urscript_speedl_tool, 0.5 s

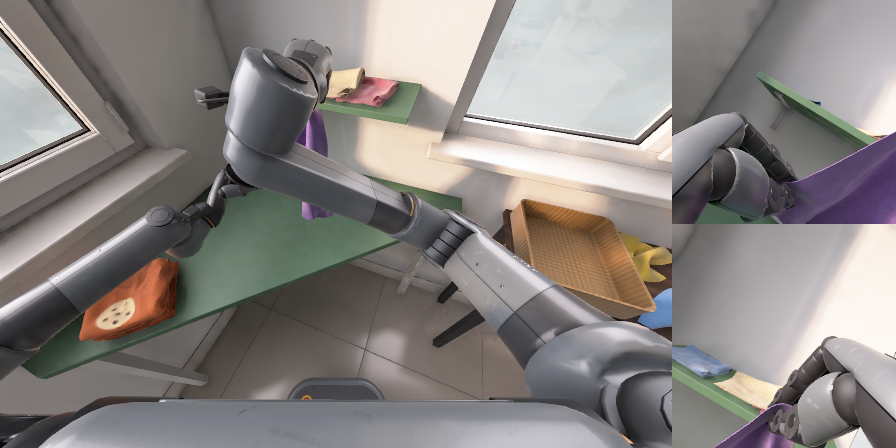R -55 164 440, -1 73 68, 24 -66 71, 0, tips 16 39 124, 24 50 125, 6 53 126, -13 48 121. L -196 372 453, 88 17 44, 38 31 -87, 0, tips 14 -42 124, 24 -53 126, 6 -53 126, -13 -47 121. Base. Head 0 50. Camera 1397, 0 77 64, 100 0 0

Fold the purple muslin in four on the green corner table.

speedl(in_tool([-0.033, -0.025, -0.005, -0.05, 0.13, 0.07]), a=5) # right
rq_move(255) # right
set_thumb([0.000, 0.000, 0.000]) # right
set_index([0.000, 0.000, 0.000]) # right
set_middle([0.000, 0.000, 0.000]) # right
set_ring([0.000, 0.000, 0.000]) # right
speedl(in_tool([0.016, -0.034, -0.031, -0.44, -0.14, 0.20]), a=5) # left
rq_move(255) # left
set_thumb([0.000, 0.000, 0.000]) # left
set_index([0.000, 0.000, 0.000]) # left
set_middle([0.000, 0.000, 0.000]) # left
set_ring([0.000, 0.000, 0.000]) # left
set_base([0.000, 0.000, 0.000])
set_head([0.00, 0.00])
